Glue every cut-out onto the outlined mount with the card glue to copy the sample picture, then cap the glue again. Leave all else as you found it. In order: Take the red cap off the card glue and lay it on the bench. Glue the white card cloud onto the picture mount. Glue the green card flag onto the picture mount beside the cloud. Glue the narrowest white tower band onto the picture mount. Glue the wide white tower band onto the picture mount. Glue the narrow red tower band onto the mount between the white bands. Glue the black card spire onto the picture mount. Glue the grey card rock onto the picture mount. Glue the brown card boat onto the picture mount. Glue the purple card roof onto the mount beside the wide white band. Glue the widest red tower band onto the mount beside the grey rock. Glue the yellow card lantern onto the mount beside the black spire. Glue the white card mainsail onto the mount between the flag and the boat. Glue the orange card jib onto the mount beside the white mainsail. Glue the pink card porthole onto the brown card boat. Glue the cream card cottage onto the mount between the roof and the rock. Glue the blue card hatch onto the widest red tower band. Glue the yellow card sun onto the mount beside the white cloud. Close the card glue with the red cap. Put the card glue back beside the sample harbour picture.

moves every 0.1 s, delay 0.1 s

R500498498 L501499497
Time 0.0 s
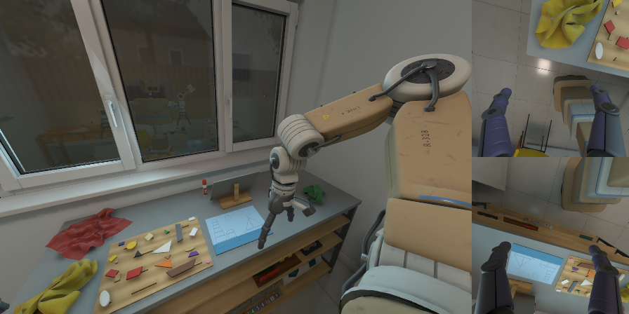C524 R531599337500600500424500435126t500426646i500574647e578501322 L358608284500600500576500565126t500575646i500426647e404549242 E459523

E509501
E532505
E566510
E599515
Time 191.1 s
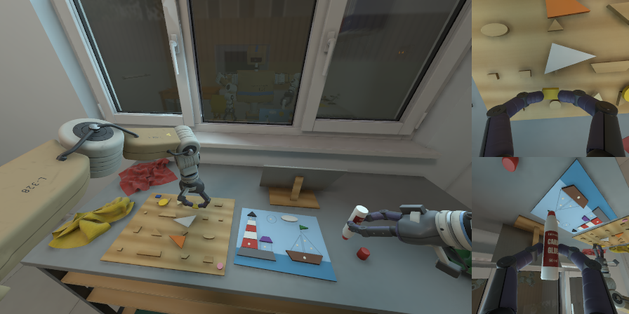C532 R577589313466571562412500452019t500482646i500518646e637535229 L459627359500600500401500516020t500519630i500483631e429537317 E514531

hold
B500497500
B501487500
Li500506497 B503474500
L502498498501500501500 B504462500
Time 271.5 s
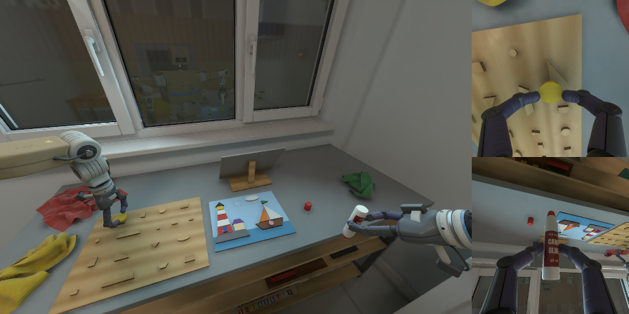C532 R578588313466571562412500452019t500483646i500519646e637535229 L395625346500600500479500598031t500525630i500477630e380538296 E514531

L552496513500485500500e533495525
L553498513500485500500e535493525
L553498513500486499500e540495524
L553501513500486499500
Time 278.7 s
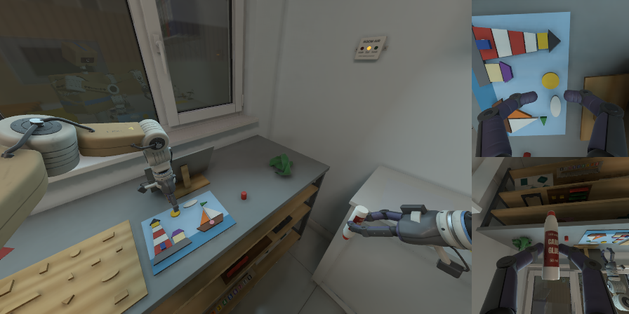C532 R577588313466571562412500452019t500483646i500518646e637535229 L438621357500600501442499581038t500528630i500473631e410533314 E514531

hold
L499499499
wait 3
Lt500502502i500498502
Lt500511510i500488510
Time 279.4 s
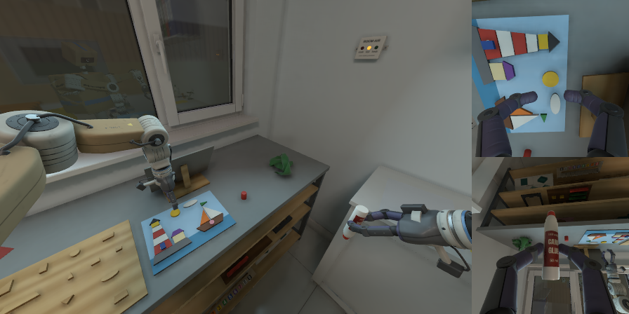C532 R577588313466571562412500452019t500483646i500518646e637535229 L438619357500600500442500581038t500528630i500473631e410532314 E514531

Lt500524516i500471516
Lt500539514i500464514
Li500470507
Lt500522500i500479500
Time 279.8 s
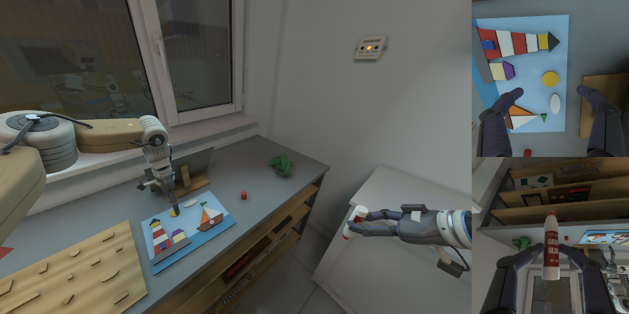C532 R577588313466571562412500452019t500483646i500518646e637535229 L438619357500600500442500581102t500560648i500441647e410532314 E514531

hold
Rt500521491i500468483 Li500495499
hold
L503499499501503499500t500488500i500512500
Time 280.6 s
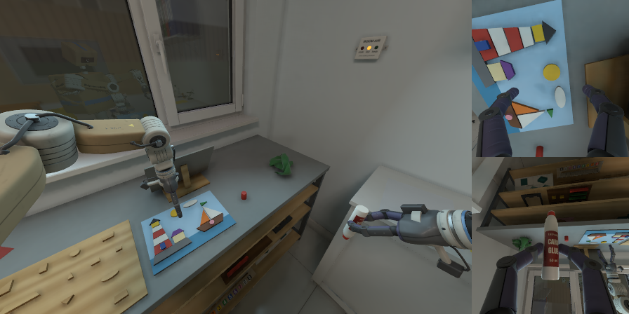C532 R577588313466571562412500452019t500483646i500518646e637535229 L443619358502600505458496590105t500561647i500439647e410531313 E514531

L529499504510532499500t500495500i500512500
L529499504511533500500t500494500i500512500
L530499504512533502500t500493500i500512500
L530499504512533503500t500492500i500512500
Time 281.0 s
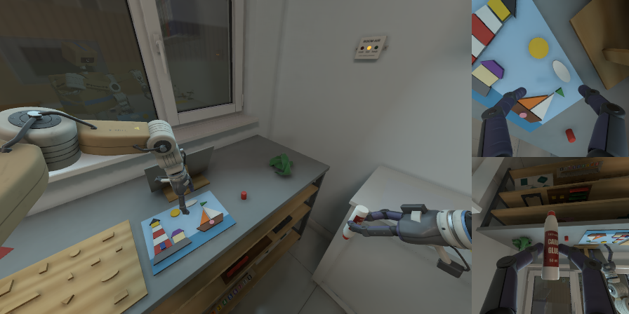C532 R577588313466571562412500452019t500483646i500518646e637535229 L455619360507598518503482598084t500554646i500453647e412530314 E514531

L530499504512532504500t500492500i500512500
L529499504513532505500t500492500i500505500
L529499504513531505500t500492500i500505500
L529499504513531506500t500492500i500504500e517495502
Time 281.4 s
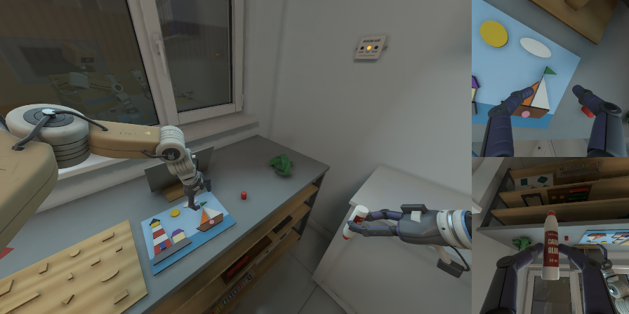C532 R577588313466571562412500452019t500483646i500518646e637535229 L468619363512594531549468581063t500544646i500464647e417529315 E514531

L529499504514531508500t500494500i500501500e519496502
L529498504515530509500t500497499i500507499e516505503
L529500503515529510500t500496500i500501500e518507503
L528500504515529511500t500497500i500504500e522503502
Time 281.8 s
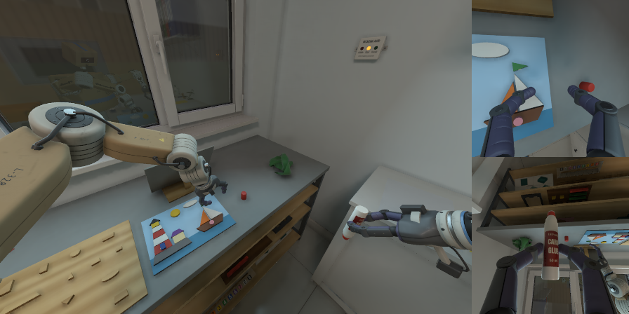C532 R577588313466571562412500452019t500483646i500518646e636535229 L481619365517589543582463543051t500537646i500469646e424529316 E514531

L529500504515528512500t500493499i500507499e523503501
L528500505516527513500t500498500i500499500e520511502
L528502504516527514500t500499500e522513502
L526503504515525513500e518514501
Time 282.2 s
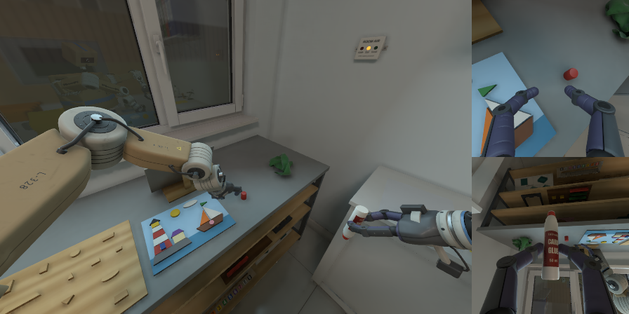C532 R577588313466571562412500452019t500483646i500518646e636535229 L495620368522580555597479492045t500532646i500471646e435532317 E514531

L523502503514521512500
L518501502512517510500
L512500501508512507500
L507500501505507504500e504507499
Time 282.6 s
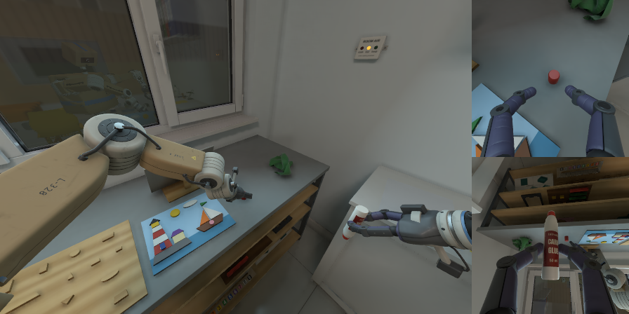C532 R577588313466571562412500452019t500483646i500518646e636535229 L503621370525575562594495467047t500533646i500469646e441535316 E514531

L503499501503504502500e499510502
L500499500
L499499499
hold
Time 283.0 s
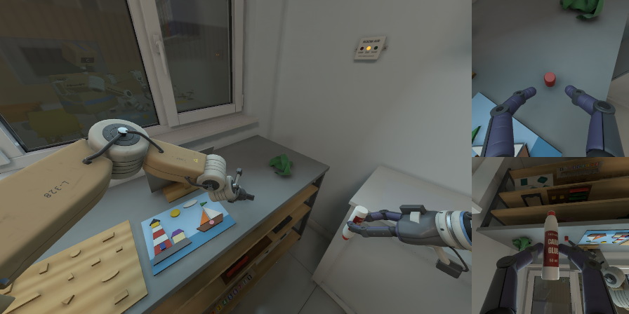C532 R577589313466571562412500452019t500483646i500518646e636535229 L505622370526573563593499462047t500533646i500469646e442537317 E514531

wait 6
L498499499
hold
hold
hold
L500501502t500495500i500504500
L501505505
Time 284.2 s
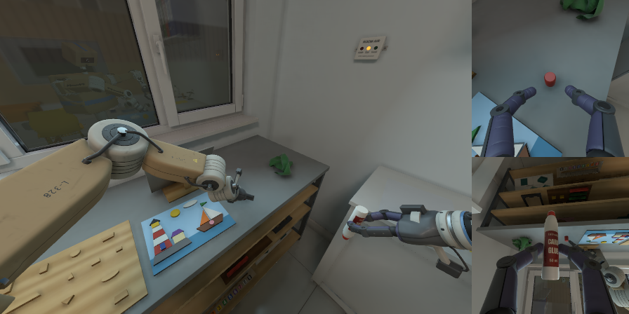C532 R577589313466571562412500452019t500483646i500518646e636535229 L505622370526573563593499462047t500533646i500469646e441537317 E514531

L502510509t500498500i500503500
L503513511501500501500t500494499i500510498
L504514512t500497499i500504499
L504513512t500492498i500510497e507520499
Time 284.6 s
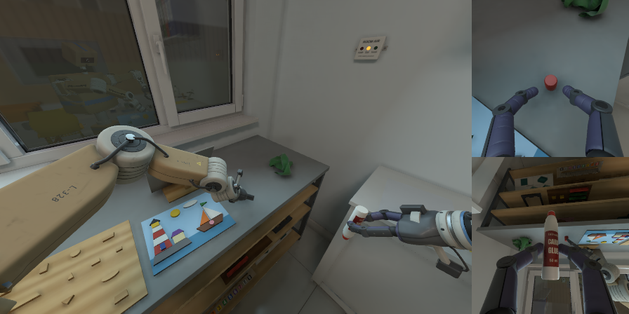C532 R577589313466571562412500452019t500483646i500518646e636535229 L506626374526573563593500463038t500528646i500473646e444541317 E514531

L502510509t500502501i500496501e504519499
L501506506e502514499
L500502503
hold
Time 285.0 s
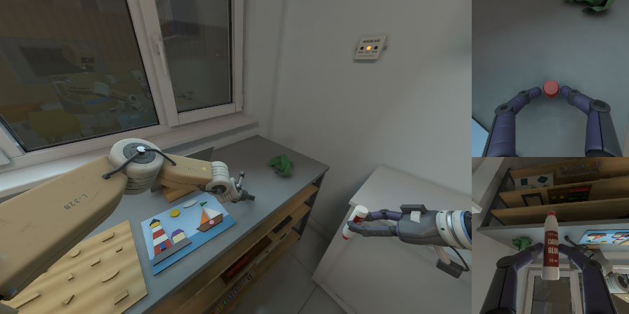C532 R577588313466571562412500452019t500483646i500518646e636535229 L508631378525573563593500462035t500526646i500475646e446548316 E514531

hold
Lt500495500i500504501
hold
Lt500494500i500505500
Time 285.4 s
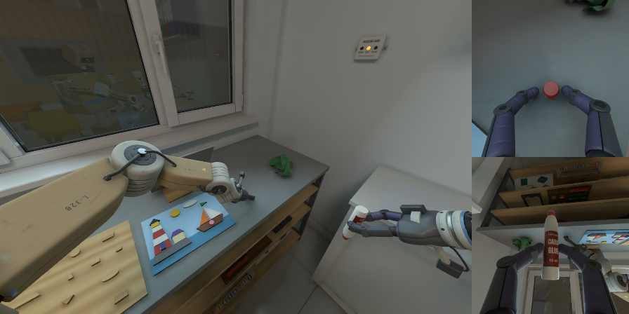C532 R577588313466571562412500452019t500483646i500518646e636535229 L508631379525573563593500462034t500525646i500475647e446548316 E514531

Lt500495500i500506500
Lt500495500i500506500
Lt500495500i500506500
Lt500497499i500504498
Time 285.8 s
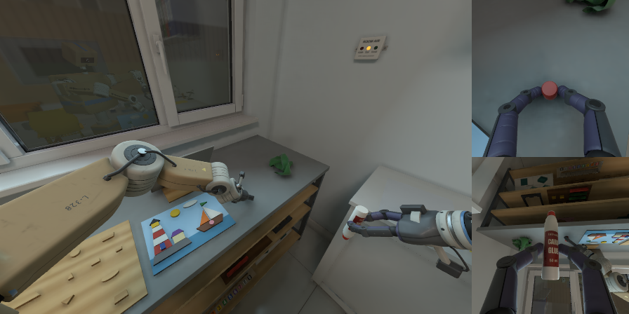C532 R577588313466571562412500452019t500483646i500518646e636535229 L508631379525573563593500462023t500519647i500480648e446548316 E514531

Lt500493497i500512495
Lt500488495i500519492
Lt500486494i500520492
hold
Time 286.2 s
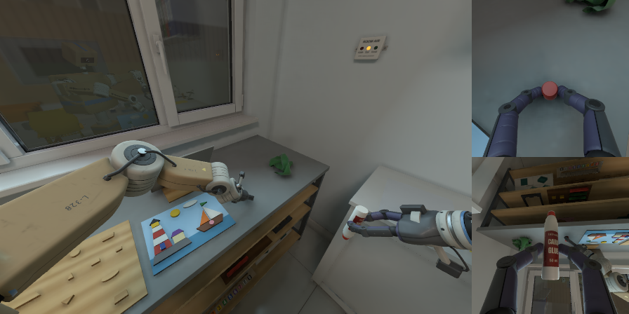C532 R577588313466571562412500452019t500483646i500518646e636535229 L508631379525573563593500462020t500518646i500481646e446548316 E514531

hold
R497499502499502504500 L499488499t500487495
R494500506498505510500 L499477498500500499500
R491502510497508516500 L499469495501497493500
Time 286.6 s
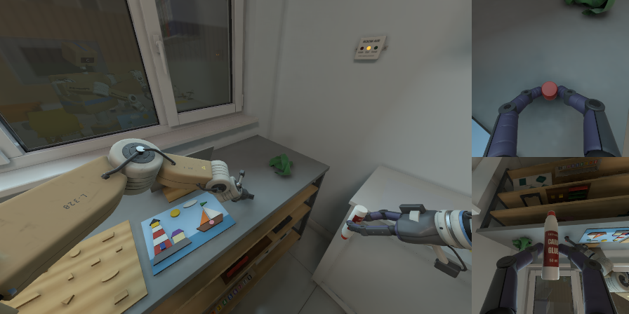C532 R577589314464570562411495454019t500483646i500518646e636535229 L508628379526573564593500462020t500518646i500481646e446547316 E514531

R489503512495510519500 L499468491501493486500
R488503513494511521500 L499472484501491481500
R488503513494511522500 L500477478501490478500
R489503513493510522500 L501480476501490476500
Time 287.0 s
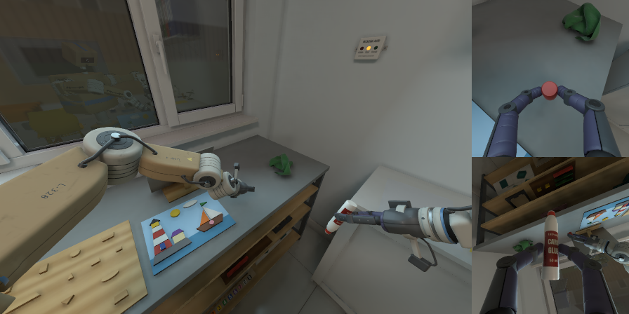C532 R572590320455564562411467469019t500483646i500518646e636539231 L508616374534566567594481472020t500518646i500481646e437541317 E514531

R489503514492509523500 L501480475500491475500
R489503514492509522500 L500481475500492476500
R488503514491509522500 L501481475499493475500
R488503514490508522500 L501481475498494475500
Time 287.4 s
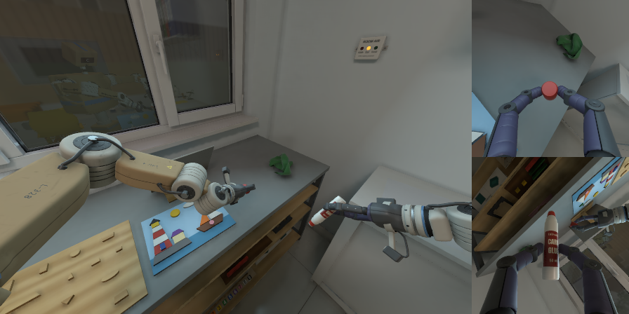C532 R567592327443553562426434489019t500483646i500518646e635546235 L509607363547550573582445485020t500518646i500481646e423545317 E514531

R488504514490507522500 L501480474498494474500
R489503513490507521500e494513512 L501481475498495475500
R489504514489506522500e493512513 L502481474497496474500
R488504514488505522500 L502480475497498474500e501515499
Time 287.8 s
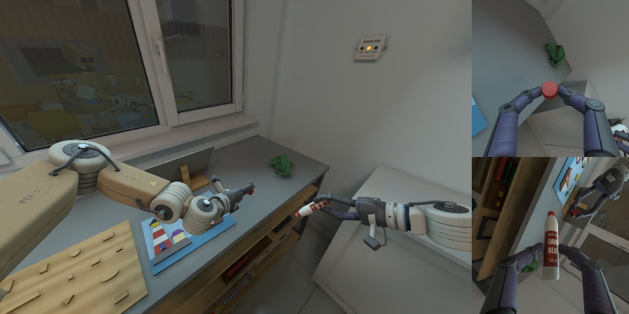C532 R562594333433543561451413507019t500483646i500518646e633551240 L510598352557534575558418494020t500518646i500481646e417548316 E514531

R488504514488505522500 L502481475496498474500e506531498
R489503514488505521500 L502483479496499475500e505546494
R489503514487504521500 L505486483497499476500e505551490
R488503514486503521500 L511492491499499484500e511537492
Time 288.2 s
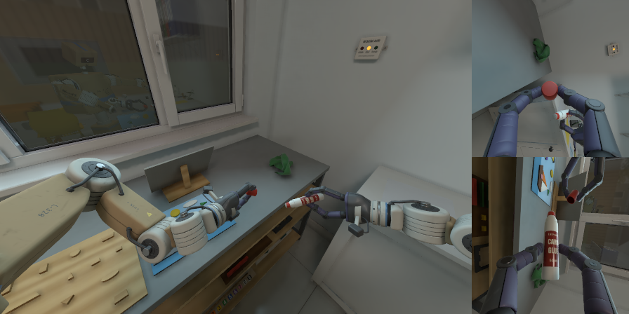C532 R558596339426533559478406525019t500483646i500518646e630557244 L512592343564521574529404502020t500518646i500481646e418558315 E514531

R487503513486502520500 L516499498501499493500e517518497
R485502511486501520500 L513501499
R483500508488501517500
R479497503493501511500 L500499498
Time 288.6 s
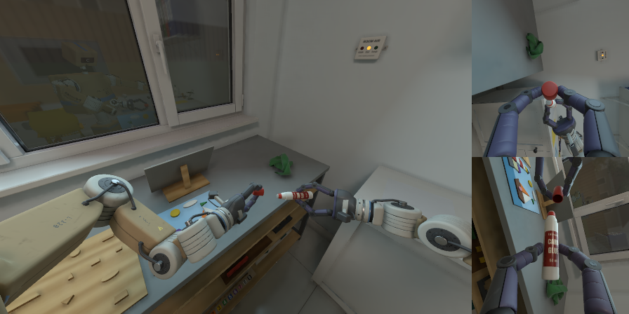C532 R552597344419521555507411545019t500483646i500518646e624564250 L517591342565515575519402502020t500518646i500481646e423568313 E514531

R479495498
R485496497
hold
R499498499
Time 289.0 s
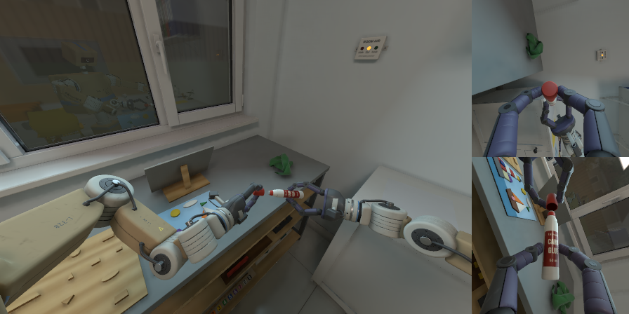C532 R546596345418518554512413548019t500483646i500518646e621568253 L517591342565514575519402502020t500518646i500481646e423569313 E514531

hold
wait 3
L499499497
hold
hold
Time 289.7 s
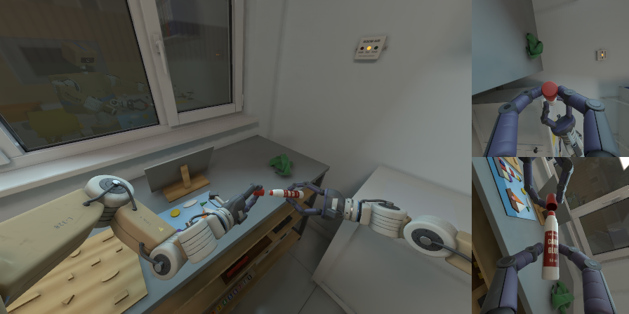C532 R546596345418518554512413548019t500483646i500518646e621567253 L517591342565514575519402502020t500518646i500481646e423569313 E514531

hold
R497498499 L503498497501499500500
R494497498 L506498496501497500500e512513496
R491497498 L508499497e511514495
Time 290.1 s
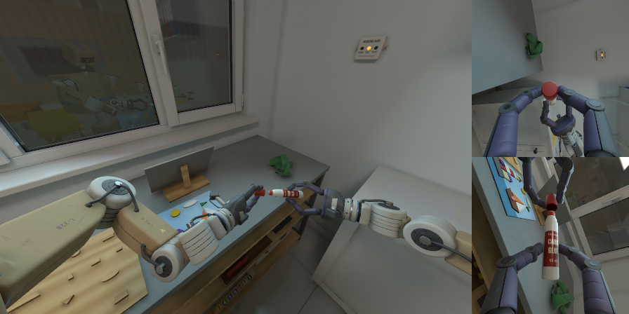C532 R545596345418518555512413548019t500483646i500518646e621568253 L518591342564514575519402501020t500518646i500481646e424570313 E514531

R490497498 L507500498e508510496
R491497498 L506500499e505504499
R493497498 L505500499
R495497498 L503499499
